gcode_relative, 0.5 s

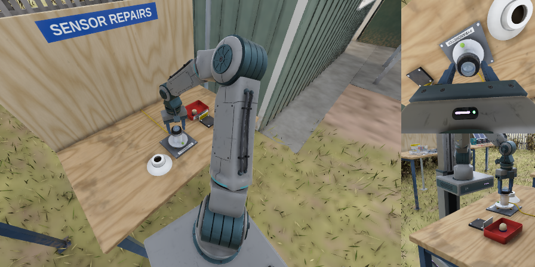R 529 -83 109, 0 0 -100, 16 99 0, 62. Base. Camera -9 109 695, 57 -35 -74, -53 -85 0

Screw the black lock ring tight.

G91 G1 X-0.1 Y0.2 Z-0.2 A0.0 B0.0 C-0.3 S36.1
